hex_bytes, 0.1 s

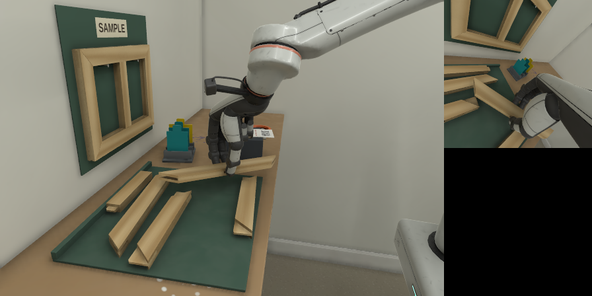R 14 285 663, -2 100 1, -40 -1 92, 28, tips 21 43 176, 34 92 178, 9 92 177, -14 60 79, -31 59 72. Base. Camera 1148, 1 35 94, 100 -2 0

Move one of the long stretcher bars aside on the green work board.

7B788C80D803801995E6D800800800800800800800800800800800800800800800800800800
